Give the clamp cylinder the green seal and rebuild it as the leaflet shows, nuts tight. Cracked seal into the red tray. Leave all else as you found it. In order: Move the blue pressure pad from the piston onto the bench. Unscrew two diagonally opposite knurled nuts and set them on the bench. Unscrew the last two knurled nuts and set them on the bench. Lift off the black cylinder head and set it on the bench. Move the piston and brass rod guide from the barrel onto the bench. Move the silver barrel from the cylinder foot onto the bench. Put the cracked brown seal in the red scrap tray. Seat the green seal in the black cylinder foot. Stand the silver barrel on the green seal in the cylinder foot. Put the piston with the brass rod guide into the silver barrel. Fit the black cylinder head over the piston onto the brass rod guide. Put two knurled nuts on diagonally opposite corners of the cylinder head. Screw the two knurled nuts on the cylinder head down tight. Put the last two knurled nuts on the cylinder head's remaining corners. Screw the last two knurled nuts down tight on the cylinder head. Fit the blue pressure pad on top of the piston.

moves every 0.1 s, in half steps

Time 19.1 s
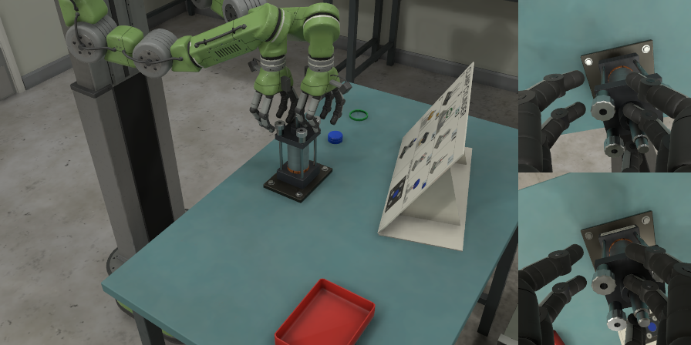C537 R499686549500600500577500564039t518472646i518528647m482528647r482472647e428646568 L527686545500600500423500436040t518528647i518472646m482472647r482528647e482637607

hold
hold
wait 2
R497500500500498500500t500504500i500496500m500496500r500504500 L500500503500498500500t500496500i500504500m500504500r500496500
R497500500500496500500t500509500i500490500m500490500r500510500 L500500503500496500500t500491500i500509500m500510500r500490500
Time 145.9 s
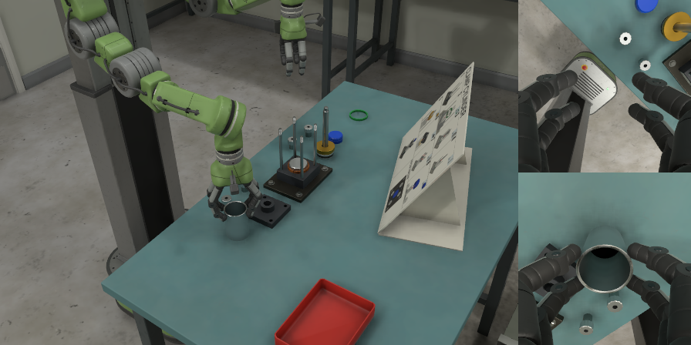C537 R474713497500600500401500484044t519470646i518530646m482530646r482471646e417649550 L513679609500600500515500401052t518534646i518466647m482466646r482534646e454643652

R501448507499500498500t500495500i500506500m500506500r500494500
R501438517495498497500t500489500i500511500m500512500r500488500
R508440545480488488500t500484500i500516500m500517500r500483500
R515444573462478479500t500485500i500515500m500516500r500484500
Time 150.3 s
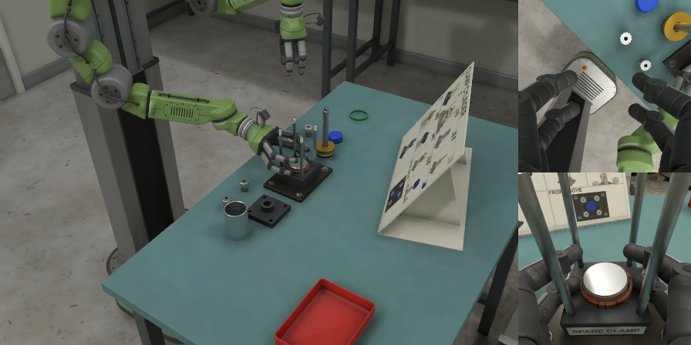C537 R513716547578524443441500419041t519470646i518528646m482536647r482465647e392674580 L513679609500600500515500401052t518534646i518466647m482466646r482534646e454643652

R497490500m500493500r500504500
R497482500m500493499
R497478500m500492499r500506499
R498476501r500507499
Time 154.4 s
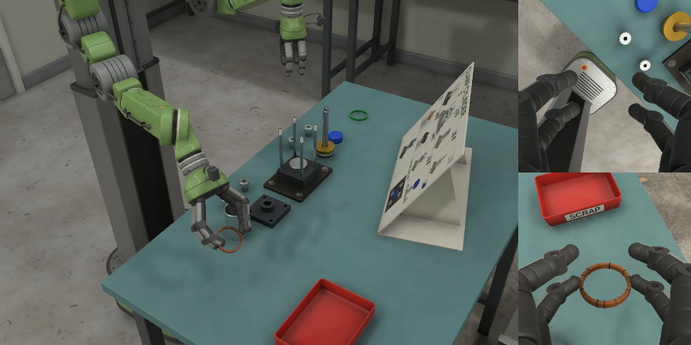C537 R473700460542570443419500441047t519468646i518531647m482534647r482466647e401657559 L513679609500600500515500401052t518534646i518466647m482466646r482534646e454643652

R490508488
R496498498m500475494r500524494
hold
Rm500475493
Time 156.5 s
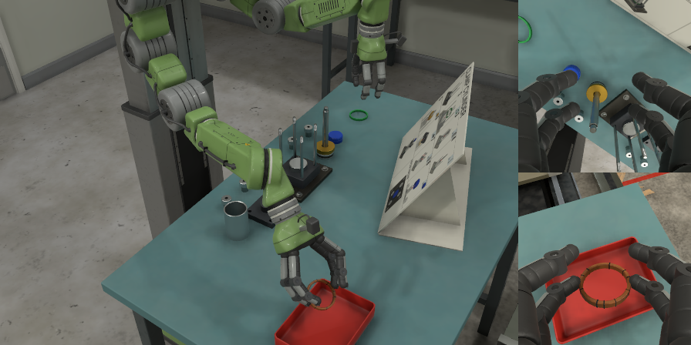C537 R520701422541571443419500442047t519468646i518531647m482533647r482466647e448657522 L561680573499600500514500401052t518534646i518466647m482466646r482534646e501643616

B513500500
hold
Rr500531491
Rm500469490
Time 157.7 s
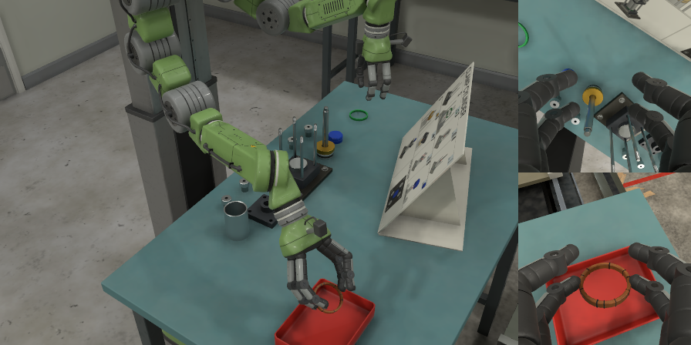C537 R522701421541571442419500442047t519468646i518531647m482533647r482466647e451657520 L562679571500600500514500401052t518534646i518466647m482466646r482534646e504643614

hold
Rr500534489
Re502514499 Le502498499
Rm500466489e502528499 Le500496500
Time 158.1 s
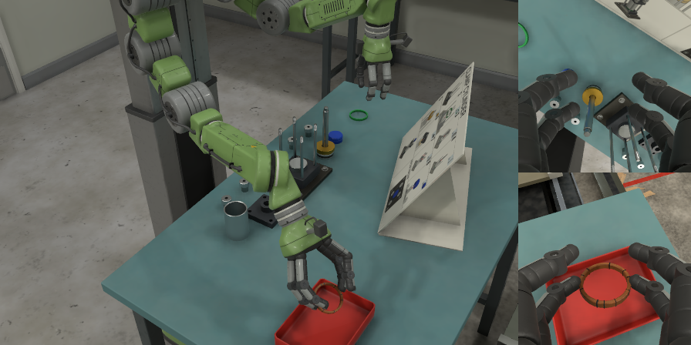C537 R522701421541571443419500442047t519468646i518531647m482533647r482467647e451658520 L563679571500600500514500401052t518534646i518466647m482466646r482534646e504643614

Rr500534488e503534497 Le500496500
Rm500466488r500535488e503528497
Re502530496 Le502502499
Rm500465488e503530495 Le502498499
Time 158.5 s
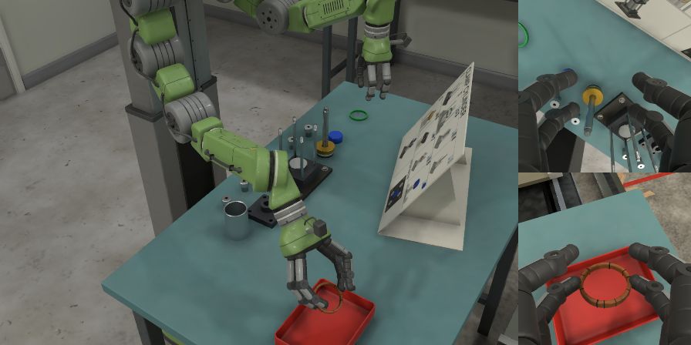C537 R522701421541571442419500442047t519468646i518531647m482533647r482467647e452665520 L562679571500600500514500401052t518534646i518466647m482466646r482534646e504643614

Re503526495 Le502496499
Re503522495
Rr500536488e503522495 Le502502499
Rm500464487r500536487
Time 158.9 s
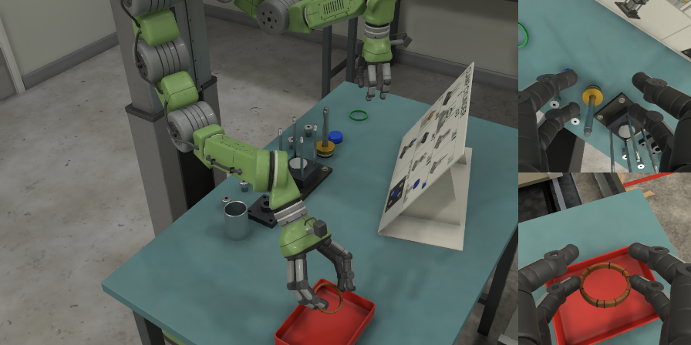C537 R522701421541571443419500442047t519468646i518531647m482533647r482467647e452670519 L563679571500600500514500401052t518534646i518466647m482466646r482534646e504643614

Re503516495 Le502496499
hold
Rr500537487e503512495 Le502498499
hold
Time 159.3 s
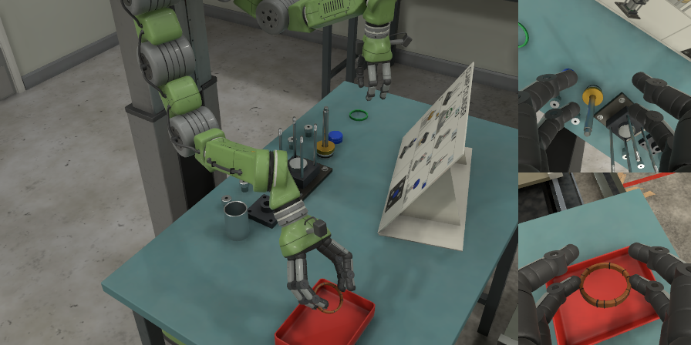C537 R522701421541571442419500442047t519468646i518531647m482533647r482467647e452673519 L563679571500600500514500401052t518534646i518466647m482466646r482534646e504642614

Rm500463487
hold
Rr500537486
R500500503m500463486r500538486
R500514503m500462486
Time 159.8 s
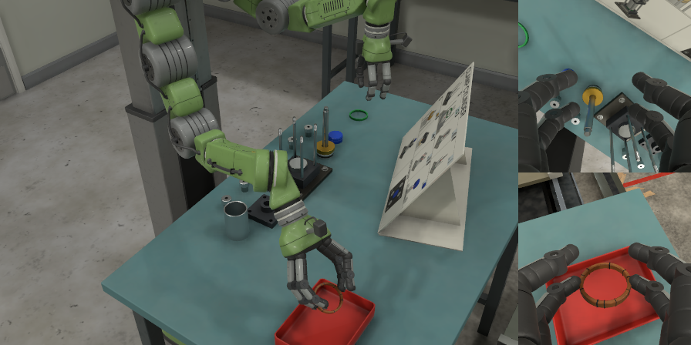C537 R522701421541571442419500442047t519468646i518531647m482533647r482467647e452673518 L563679571500600500514500401052t518534646i518466647m482466646r482534646e504642615

R500530503
R500556503
R501576504
R501578504
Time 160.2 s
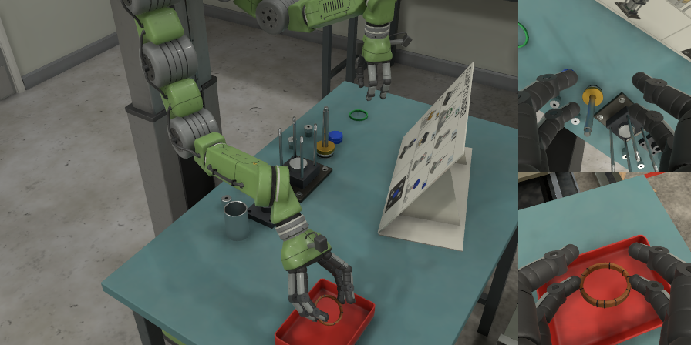C537 R522712421541571443419500442047t519468646i518531647m482533647r482467647e452674520 L563679571500600500514500401052t518534646i518466647m482466646r482534646e504642614

R501564504
R499546506498500501500
R499530506
R500520503
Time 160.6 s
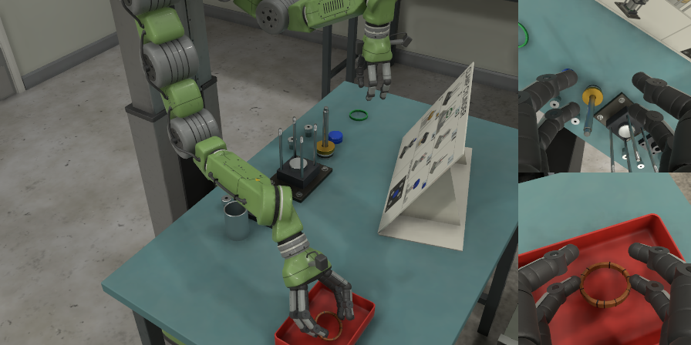C537 R523723422541571442419499442047t519468646i518531647m482533647r482467647e452674520 L563679571500600500514500401052t518534646i518466647m482466646r482534646e504642615

R500514503500502500500
R498510501
Rt500497500i500503500m500464487r500536487
R500498500t500492501i500509500m500469490r500530490
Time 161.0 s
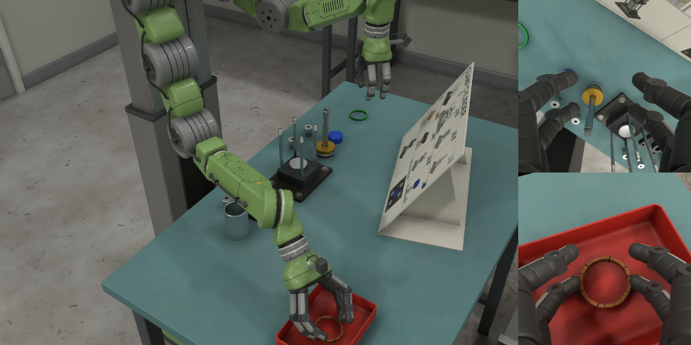C537 R523725422540571442418499442048t519467646i518532647m482533647r482467647e452674520 L563679571500600500514500401052t518534646i518466647m482466646r482534646e504642614

Rt500487501i500514500m500476493r500524493
Rt500484500i500517500m500483496r500517496
Ri500513500m500487497r500513497
R498498501m500490498r500510498
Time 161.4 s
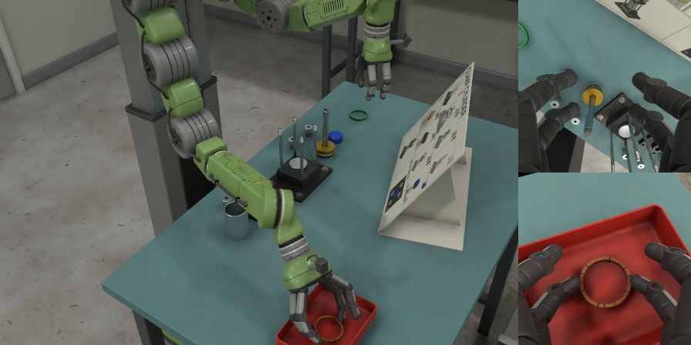C537 R523725422540571442418499443082t519450647i518549647m482534647r482466647e452674520 L563679571500600500514500401052t518534646i518466647m482466646r482534646e504642614

Rm500493498r500506498
Rt500499500m500496499r500503499
Rm500500499r500500499
Rm500503500r500497500
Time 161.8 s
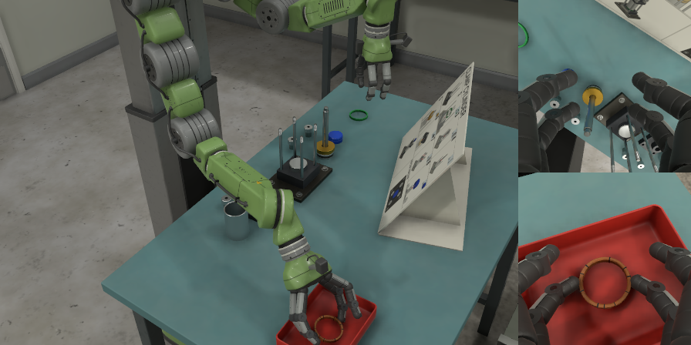C537 R523725422540571442418499442087t519448647i518552647m482535646r482465646e452674520 L563679571500600500514500401052t518534646i518466647m482466646r482534646e504642614

Rm500506501r500494501
Rm500508501r500492501
Rm500512501r500488501
Rm500511500r500489500
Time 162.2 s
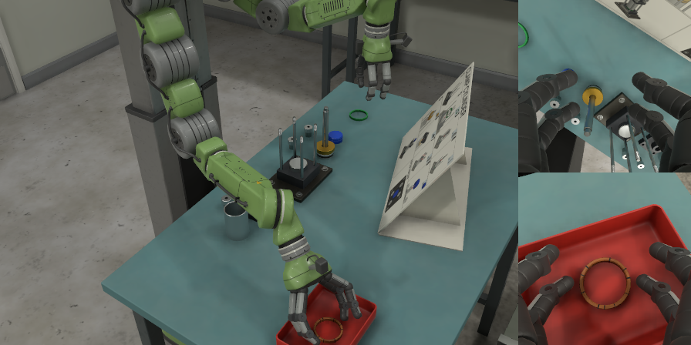C537 R523725422540571442418499442087t519448647i518552647m482544647r482456647e452674520 L563679571500600500514500401052t518534646i518466647m482466646r482534646e504642615

hold
Rm500504499
R497488500504498502500
R497470500509498505500
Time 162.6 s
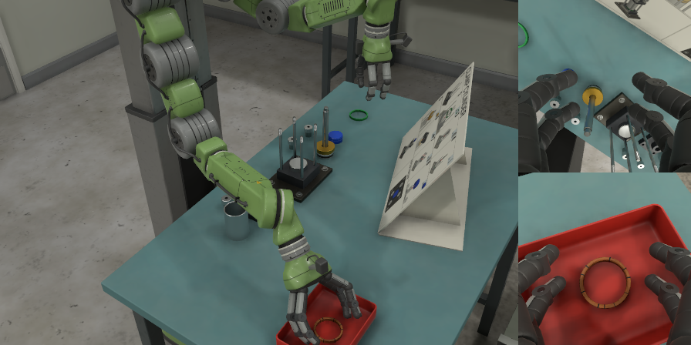C537 R523725422540572443418499442087t519448647i518552647m482551647r482449647e452674520 L563679571500600500514500401052t518534646i518466647m482466646r482534646e504642614

R499452498516498510500
R500444500521500514500t500503500m500499500r500501500
R503438507524504517500t500506500i500496500m500495500r500504500
R505440522527508517500
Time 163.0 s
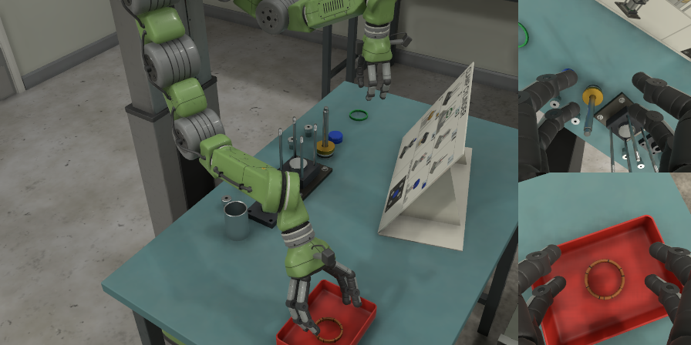C537 R522714422533582453418500442083t519451647i518551647m482550646r482450647e456671514 L563679571500600500514500401052t518534646i518466647m482466646r482534646e504642614

R504444550532516518500i500496500m500495500r500504500
R504450579537526517500i500496500m500495500r500504500
R508452596539532517500i500496500r500504500
R509454603541536519500t500501500m500498500
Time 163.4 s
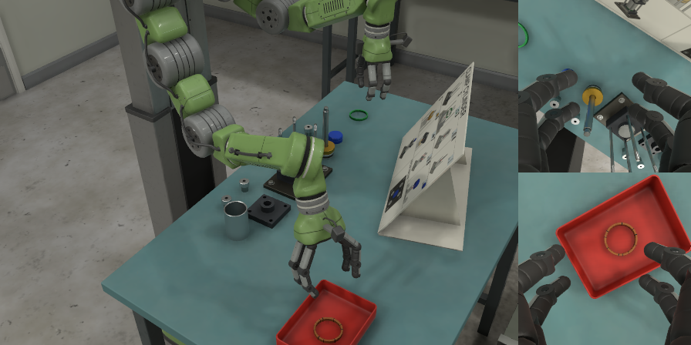C537 R523704437517594471410503457075t519454647i518546647m482544646r482455647e463666511 L563679571500600500514500401052t518534646i518466647m482466646r482534646e504642615

R507456602539536517500t500499500i500499500m500498500e542476489
R507460595538532516500t500504500i500493500m500492500r500507500e538476490
R506468575531526513500t500502500i500499500m500500501r500501500
R506476552523518510500m500502500r500499500
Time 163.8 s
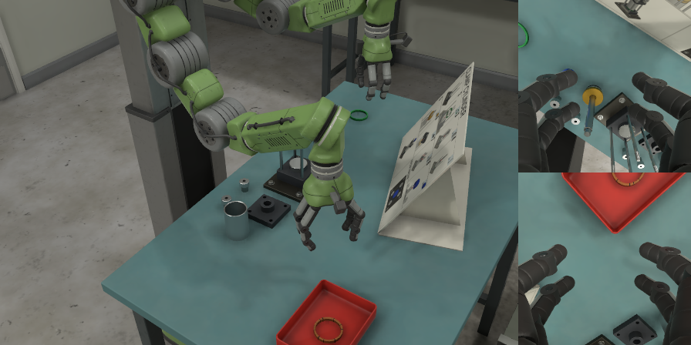C537 R524696457503600493402502480069t519457647i518542647m482540647r482459647e470662510 L563679571500600500514500401052t518534646i518466647m482466646r482534646e504642614

R502488532513510507500
hold
hold
hold
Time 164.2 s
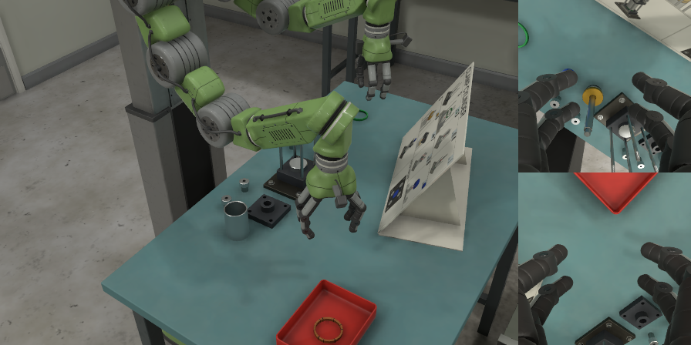C537 R525694461500600499401500484071t519456647i518543647m482543647r482457647e472660509 L563679571500600500514500401052t518534646i518466647m482466646r482534646e504643615

hold
B496500500
B486500500
B472500500
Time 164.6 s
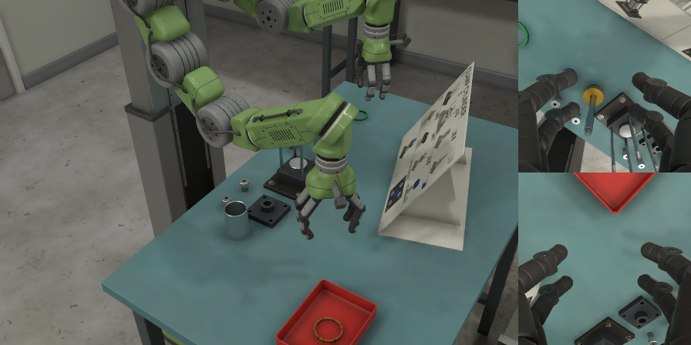C537 R524695461499600499401499484071t519456647i518543647m482543646r482457647e470660511 L562680572499600500514500401052t518534646i518466647m482466646r482534646e502642616

B459500500
B449499500
B442499500
B437499500
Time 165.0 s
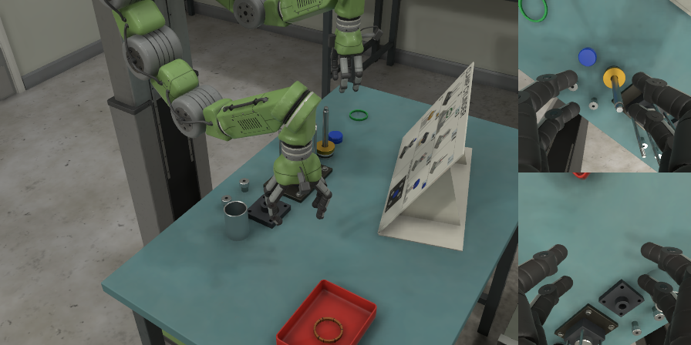C537 R506694474500600499401500484071t519456647i518543647m482543646r482457647e453660523 L544679585500600500514500401052t518534646i518466647m482466646r482534646e485642628

B436500500
B437500500
B442500500
B449500500
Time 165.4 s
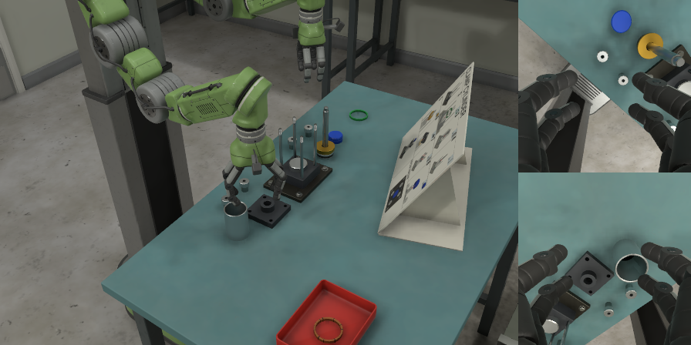C537 R484694489500600499401500484071t519456647i518543647m482543646r482457647e432660538 L522679600500600500514500401052t518534646i518466647m482466646r482534646e464643643

B458500500
B470500500
B483499500
hold
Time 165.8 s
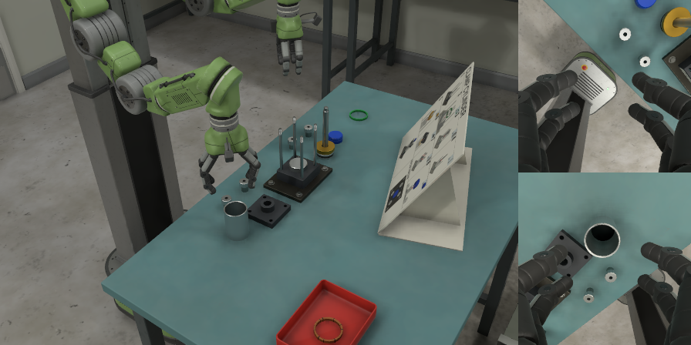C537 R472693498500600499401500484071t519456647i518543647m482543646r482457647e421660546 L510679609500600499514499401052t518534646i518466647m482466646r482534646e453643651

hold
hold
hold
hold
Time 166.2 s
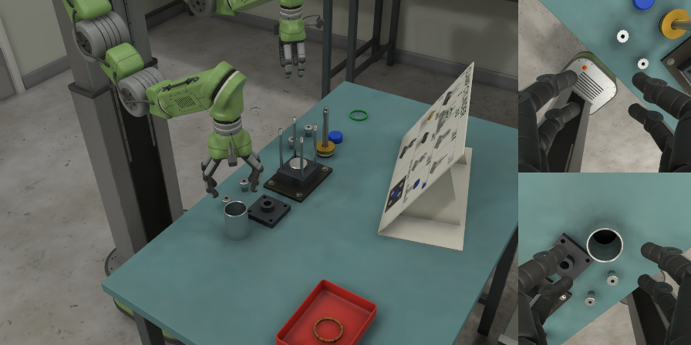C537 R474695496499600499401499484071t519456647i518543647m482543646r482457647e421660546 L512680607499600500514500401052t518534646i518466647m482466646r482534646e453643651

hold
hold
hold
hold
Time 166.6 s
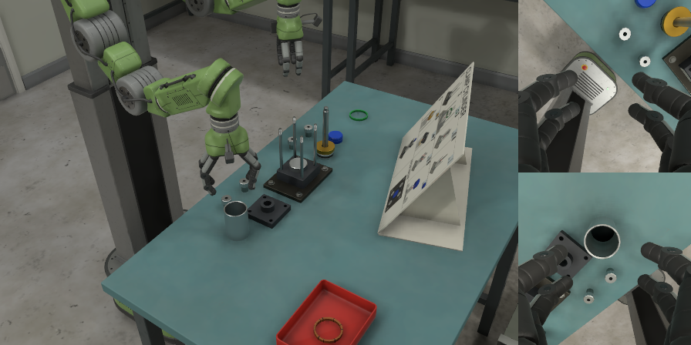C537 R473694497500600499401500484071t519456647i518543647m482543646r482457647e420660546 L511679608500600500514500401052t518534646i518466647m482466646r482534646e452643651

hold
L511508504500500490500t500503500i500498500m500498500r500502500
L524518511502502478500t500508500i500492500m500492500r500508500
L542532517504502463500t500512500i500488500m500488500r500512500
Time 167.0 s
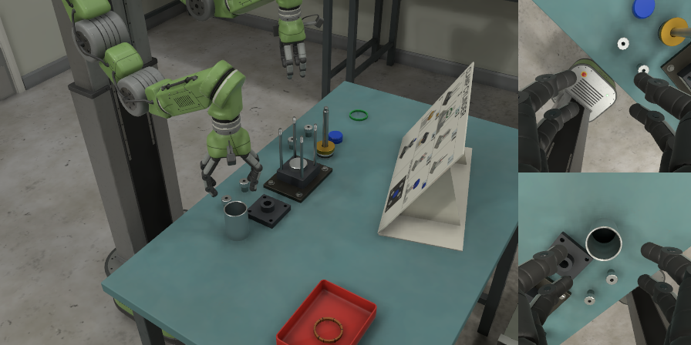C537 R474695497500600499401500484071t519456647i518543647m482543646r482457647e420660546 L514681609507600500514500401058t518537647i518463647m482463647r482537646e452647652

L560546524506502449500t500509500
L574556525507504438500
L583560523507504433500
L586562524506504431500
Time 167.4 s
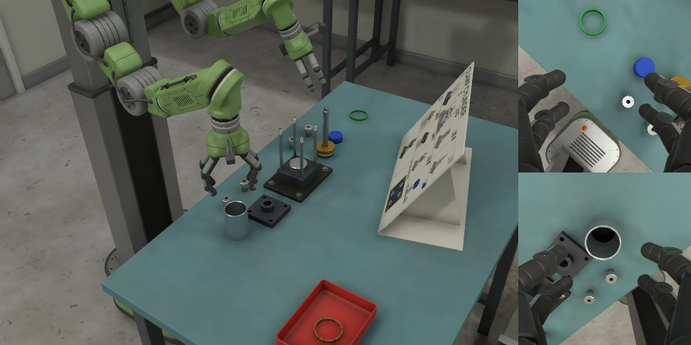C537 R473694497500600499401500484071t519456647i518543647m482543646r482457647e420660546 L531692614546589505511500401076t518546647i518454647m482454646r482546646e445663656

L585562526505504429500
L585562526506504428500
L582564526506504428500
L578564524506506431500
